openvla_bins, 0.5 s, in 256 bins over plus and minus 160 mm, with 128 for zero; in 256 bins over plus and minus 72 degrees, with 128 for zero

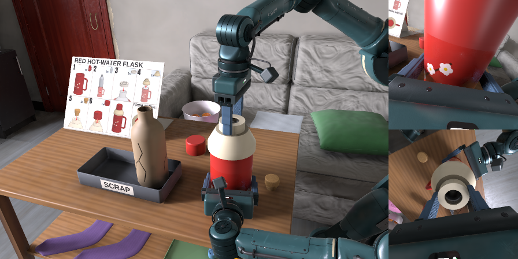R 90 -16 715, 4 87 49, -43 45 -78, 60. L 96 131 800, 16 -43 89, 99 4 -15, 105. Base. Camera 596, -4 -87 -48

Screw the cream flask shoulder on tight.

128 129 128 129 137 132 182 128 128 128 128 128 128 221 128 128 128
